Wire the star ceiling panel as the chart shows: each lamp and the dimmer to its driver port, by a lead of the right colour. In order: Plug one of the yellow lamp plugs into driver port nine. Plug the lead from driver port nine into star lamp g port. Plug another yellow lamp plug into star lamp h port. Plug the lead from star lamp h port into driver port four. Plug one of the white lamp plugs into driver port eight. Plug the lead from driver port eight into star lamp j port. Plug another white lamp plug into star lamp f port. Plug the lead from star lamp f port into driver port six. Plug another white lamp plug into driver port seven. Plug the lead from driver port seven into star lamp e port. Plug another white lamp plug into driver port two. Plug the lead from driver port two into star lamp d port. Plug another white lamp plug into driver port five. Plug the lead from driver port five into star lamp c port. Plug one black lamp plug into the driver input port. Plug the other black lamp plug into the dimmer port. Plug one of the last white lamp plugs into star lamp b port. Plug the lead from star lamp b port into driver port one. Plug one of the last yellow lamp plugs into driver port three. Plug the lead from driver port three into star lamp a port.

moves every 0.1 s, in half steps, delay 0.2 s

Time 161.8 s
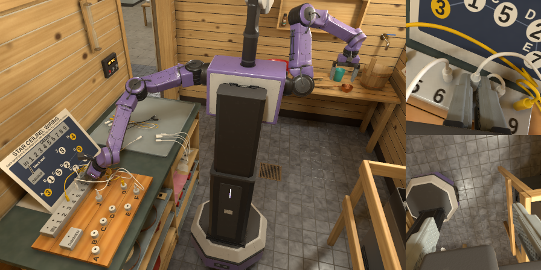C537 R685662588500600500597500475094e609577570 L365729472427568501500499600010e426652543

L498516500
L498518500
hold
L500512500
hold
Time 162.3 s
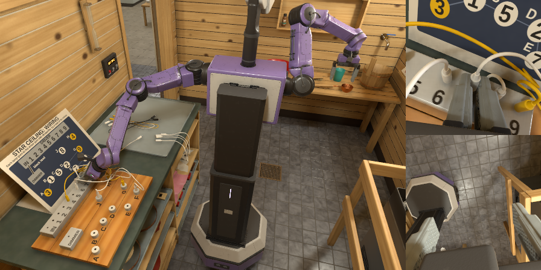C537 R686662589500600500597500475094e609577570 L365730472426568501501500600011e426652543

hold
hold
L500514502501500496500
L500518502
L498524502499500494500
L498528502
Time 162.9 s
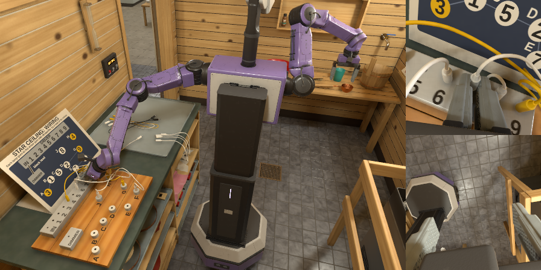C537 R686662589500600500597500475094e609577570 L365730472426567501500500600011e427653542

L498528502
L498528502
hold
L496522501501500494500
hold
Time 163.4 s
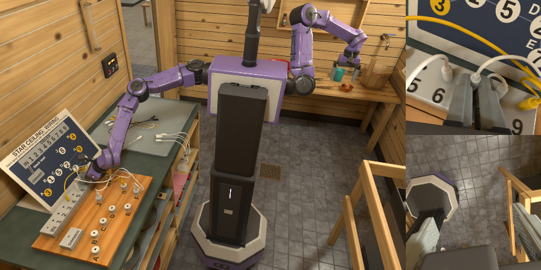C537 R687662589500600500597500475094e609577570 L365732472426568500501500600011e427654541

hold
hold
L498514502501500496500
L498506502500500498500
L498502502
L500498502500500500500
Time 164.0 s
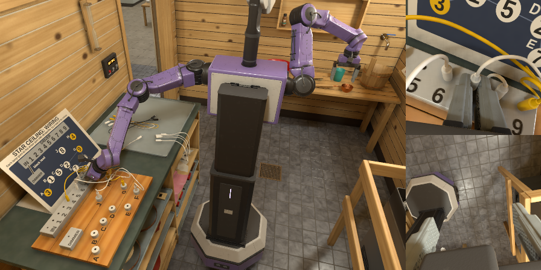C537 R686662589500600500597500475094e609577570 L365732472427568501501500600011e427653542

hold
hold
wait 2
L500500502
L500504502500500502510
L500504502500500502506
